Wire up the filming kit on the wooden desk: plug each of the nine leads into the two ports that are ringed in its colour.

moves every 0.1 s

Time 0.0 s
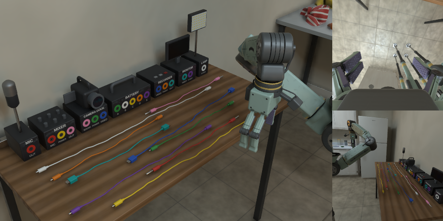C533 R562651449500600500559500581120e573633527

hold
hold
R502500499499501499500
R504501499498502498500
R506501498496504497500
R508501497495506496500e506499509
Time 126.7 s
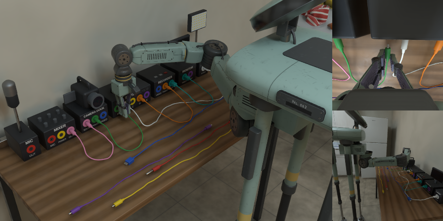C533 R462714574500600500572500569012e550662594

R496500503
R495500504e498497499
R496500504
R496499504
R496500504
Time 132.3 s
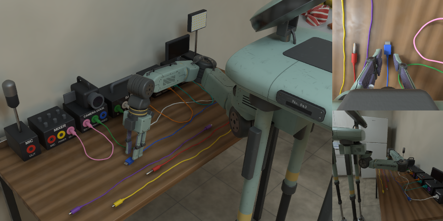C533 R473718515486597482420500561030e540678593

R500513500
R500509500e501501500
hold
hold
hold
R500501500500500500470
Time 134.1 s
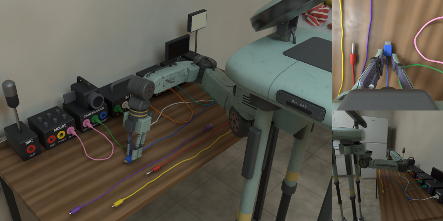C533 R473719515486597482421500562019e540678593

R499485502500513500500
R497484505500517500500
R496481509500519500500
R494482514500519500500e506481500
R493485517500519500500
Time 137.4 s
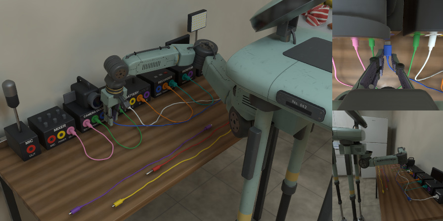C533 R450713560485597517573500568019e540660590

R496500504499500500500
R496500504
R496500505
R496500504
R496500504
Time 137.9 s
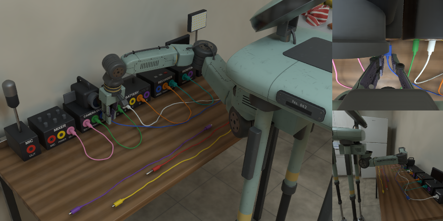C533 R448713562485598516573500568019e539661590

R496500504
R496500505
R495500505
R494500506
R494501507e499497499
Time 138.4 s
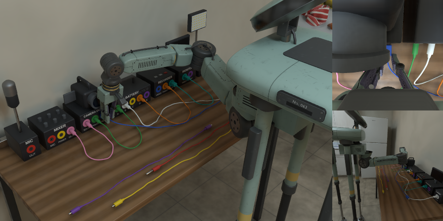C533 R447713564486598515573500568019e538662590

R493501508
R493501507
hold
hold
R497500503
R500500500501500502510
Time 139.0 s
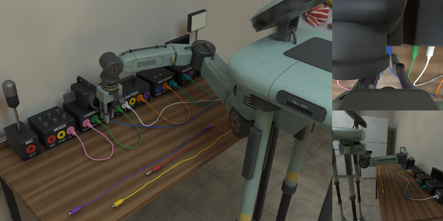C533 R446713564486598515573500568019e538661590

R500500500501500502509
hold
hold
R501498499
R504488496
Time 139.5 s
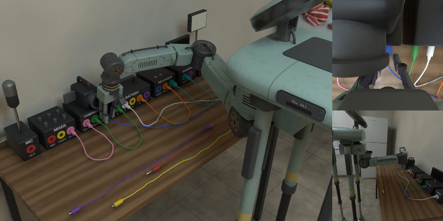C533 R446713564485597516573500568028e538661590

R509478494500501500500
R519478497500506499500
R530483502499511498506e521486504
R541488509498514498500e533489508
R547491516498515499500e541494510
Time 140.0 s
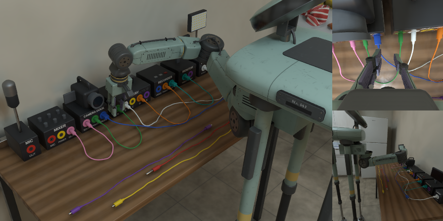C533 R458703564488598517581500558034e547655591

R550495521498515498500e547497510
R549498523498515498500e547500508
R548499523497514498500e548503506
R550500525497515498500e551502503
R549500524498514499500
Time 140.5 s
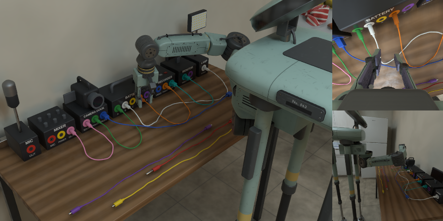C533 R484702575494599515594501534034e573655595

R549501525498515499500
R548502525498514499500
R547503526498514498500e547505492
R548503526497515498500e548503488
R548503526497515499500e549490480
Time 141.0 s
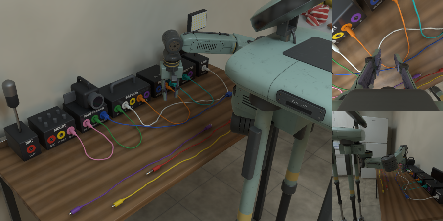C533 R510703588499599512600500508034e599658591

R548504526498515500500e548490477
R547504526498514499500e543498479
R547505526498514499500e538507481
R547506527498515500500e536510480
R545506526498514500500e533510480
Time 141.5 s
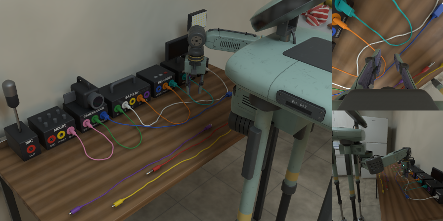C533 R533705601501600508599500484034e622659579

R545507526498514500500e529509480
R546508526498514500500e527509480
R547510527498515500500e525509480
R545511526498515500500e521509482
R542513525498514500500e518510484
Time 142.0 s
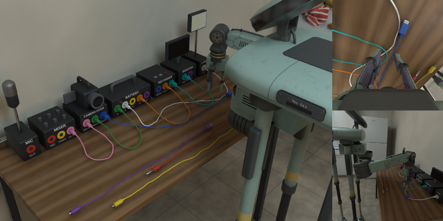C533 R560710615501600503590500456034e636664569

R536514521499514501500e512508488
R528514517499514501500
R518513510499513501500
R509511506499512500500
R503506502499507500500
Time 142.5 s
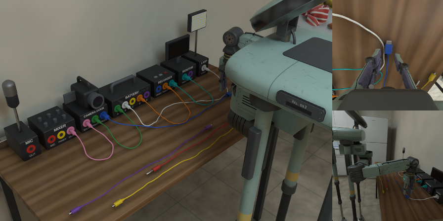C533 R573717623500600500577500436034e641668564

R500502500
hold
R500500500
R500500500501500500495
R500502500
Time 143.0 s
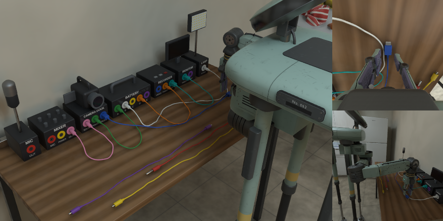C533 R573718623500600500575500434032e641669564

R501505500500501500500
R501506500
R501506500500501500500
R500506500
R500506500
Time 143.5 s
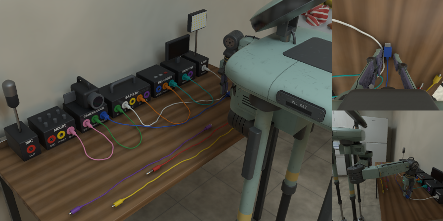C533 R574721623500600500574500433029e641670564

R500506500
R500505500
R500503500
hold
hold
R500500500500500500471
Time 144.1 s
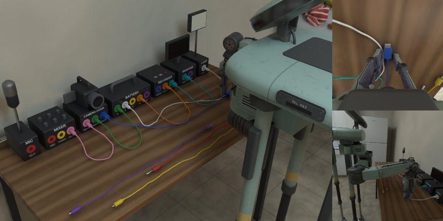C533 R574722623500600500574500433029e641672564

hold
hold
hold
hold
hold
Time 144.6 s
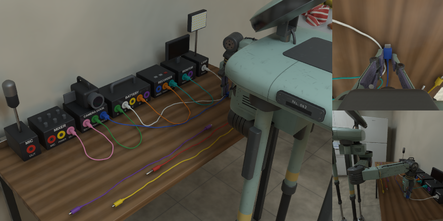C533 R574722623500600500574500433019e641672564

hold
hold
R500494500
R499487500500499500500
R496481498500493500500
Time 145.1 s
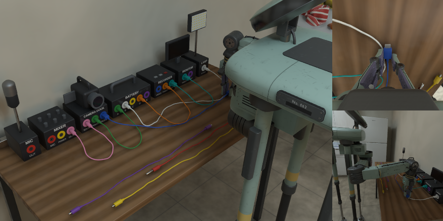C533 R574721623500600500574500433019e641670564

R491478496500487500500e495488504
R482477492500483500500e492487507
R475479489500481499500e488488511
R469484487500481499500e485491514
R466488487500481500500e484493515
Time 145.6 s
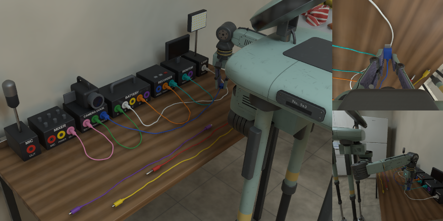C533 R563709619501600501591500458019e636665568

R465492486499480501500e483483512
R465495487499481500500e481480512
R464496487500481500500e480488514
R463497488500481501500e478497517
R463499489500481501500e477500518
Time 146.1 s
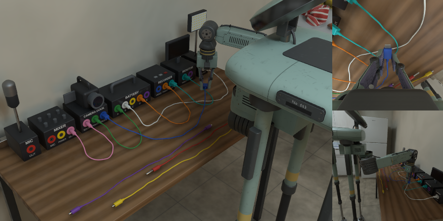C533 R544706612500600500600500493019e626658576

R463500491500481500500
R463502492500481500500
R463503493500481501500
R463505495500481501500
R463506497500481500500e470502515
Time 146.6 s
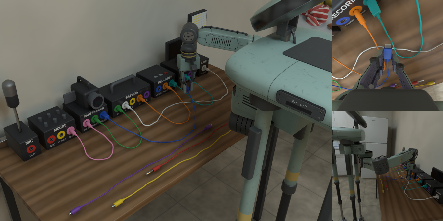C533 R525707608500600500596500527019e611660586

R463508499500481500500
R465509503500481500500
R469510507500481501500
R473511510500481501500
R481509510501484501500
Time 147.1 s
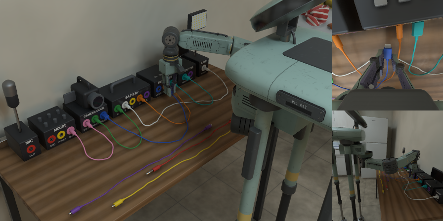C533 R507712611500600499580500559019e595664594

R489505508501488500500
R495502504501493500500
R499501501e498497500
hold
hold
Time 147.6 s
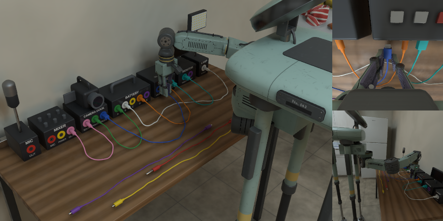C533 R504714613500600501573499569019e592664594

hold
R500500500
R499500501
R498500503
R496500504
R496500504
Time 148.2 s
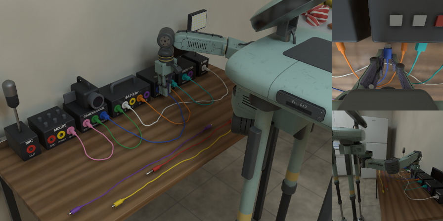C533 R503714614500600500573500568019e591664595

R496500504
R496500505500501500500
R496500504
R496500504
R496500504
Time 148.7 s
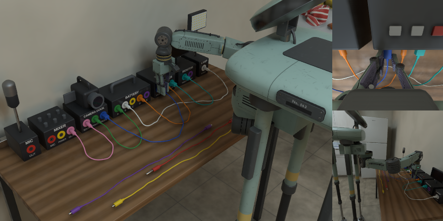C533 R501714616500600500574500568019e588664595

R496500505
R495500506500500501500
R494500507
R493501508
R492501509
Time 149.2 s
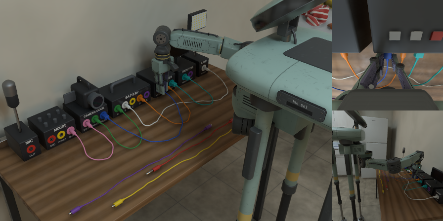C533 R500714617501600499573500568019e586665596

hold
hold
R497500503
R500500500502501502510
R500500500501500501509
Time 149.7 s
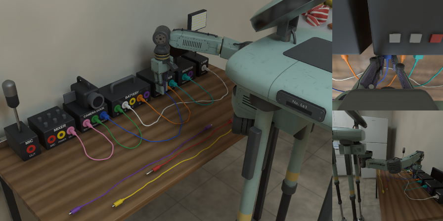C533 R500714618500600499573500568020e586665596

hold
hold
R501498499
R502488498e503491498
R504478495501502500500e503486497
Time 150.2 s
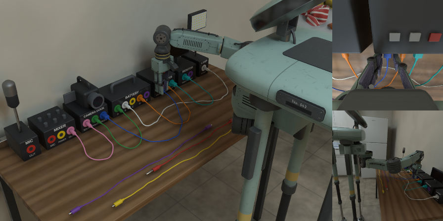C533 R500712617500600500573500568028e587664595

R509475487500507500500e510484495
R514477479500513500506
R516481474500516500500
R514485469500517500500
R513488466499517500500e517488492
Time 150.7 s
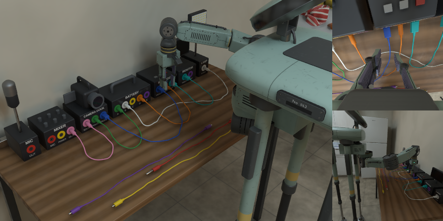C533 R506701606500600501586500550034e594656592

R512491466499516500500e517486491
R512493465499516500500
R511495465499517500500
R510497466499517500500
R509498469499516500500
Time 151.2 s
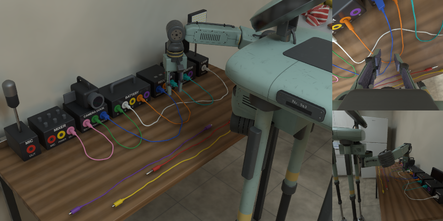C533 R512697588499600501598500522034e602650588

R507498476499514499500
R504499484499512500500
R502500491499507500500
hold
hold
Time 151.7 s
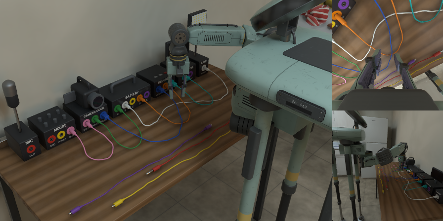C533 R514697580500600500600500505034e604647586

R499500500500500500500
hold
R500500500
B499499500
B492494500
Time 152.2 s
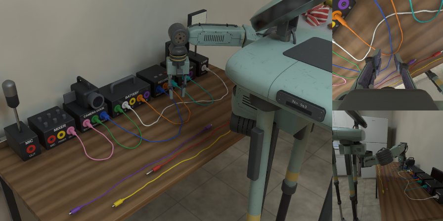C533 R514697580500600500600500505034e604647586

B480486500
B468477500
B460471501
B457469501
B460472501
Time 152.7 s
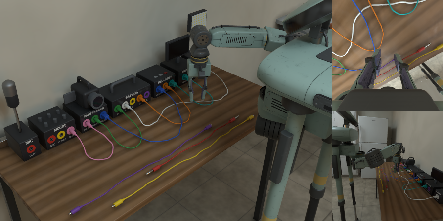C533 R537697575500600500600500505034e623647581

R500500500 B469478500
B483487500
hold
hold
hold
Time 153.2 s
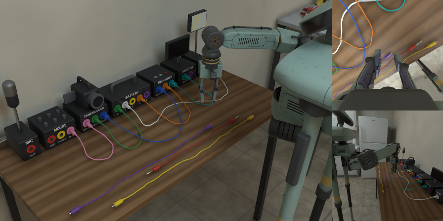C533 R544697573500600500600500505034e634647579

hold
hold
hold
R500503498500507500500
R500506495500514500500
R499510492500517500500
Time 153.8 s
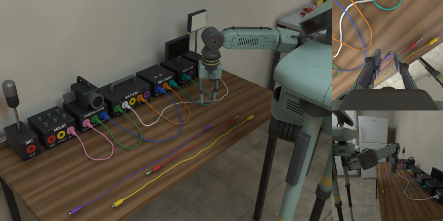C533 R544698572500600500600500495034e634646579

R499513490500518500500e499503502
R499516488500518500500e498512506
R499518486500518500500e498510505
R499519485500518500500e498502502
R499520486500518500500e498497500
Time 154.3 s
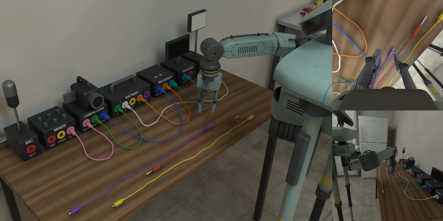C533 R544706566500600500593500463034e633649580

R499519487500518500500e498496500
R499518488500518500500e497496500
R499516490500518500500e497496500
R500513493500517501500e497496498
R500510496499515501500
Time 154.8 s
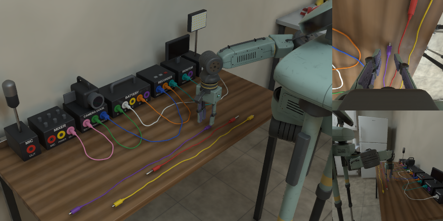C533 R543716560500600501576500435034e631646580

R500507498499512500500
R500503499500507500500
hold
hold
hold
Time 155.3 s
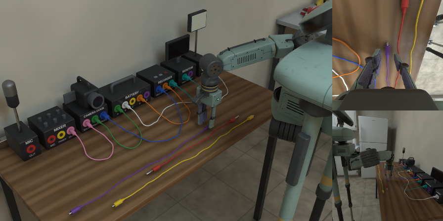C533 R543717559500600500568500427034e631646580

R500504500500499500489
R500509500
R500513500
R500513500
R500509500
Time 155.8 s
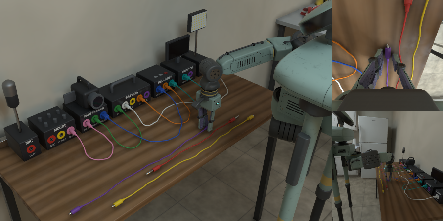C533 R543723559500600500568500427023e630648581

hold
hold
R501500500500500500477
hold
R500500500
hold
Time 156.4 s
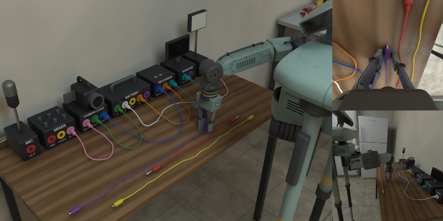C533 R543723559500600500568500427023e630648581

hold
hold
hold
hold
hold
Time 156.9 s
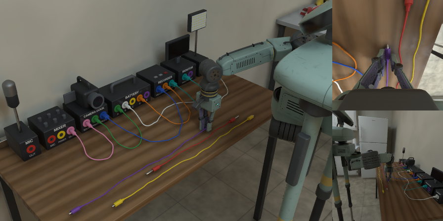C533 R543723559500600500568500427013e630648581

hold
hold
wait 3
R500494500
R500487500500499500500
R501481505500493500500
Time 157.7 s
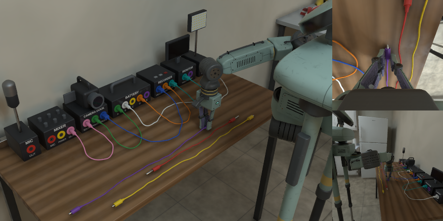C533 R543720559500600500569500427013e630647581

R503478511500487500500
R505479522499484500500e511501496
R506481532500482500500
R506484538500481500500
R507488541501481499500
